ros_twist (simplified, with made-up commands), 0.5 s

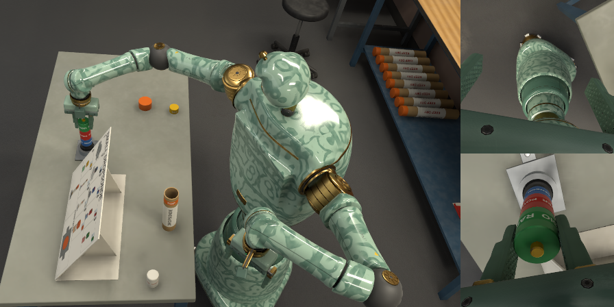R 513 -515 151, 2 0 -100, -88 48 -1, 39. L 341 289 327, 0 0 -100, 36 -93 0, 110. Base. Camera 785 650 1409, -42 -50 -76, -85 50 15

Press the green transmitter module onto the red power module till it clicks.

right_twist: {linear: {x: 0.000, y: -0.001, z: 0.031}, angular: {x: 0.01, y: 0.01, z: 0.01}}
right_gripper: {position: 0.064}
left_twist: {linear: {x: 0.000, y: 0.000, z: 0.000}, angular: {x: 0.00, y: 0.00, z: 0.00}}
left_gripper: {position: 0.110}
cmd_vel: {linear: {x: 0.000, y: 0.000}, angular: {z: 0.002}}
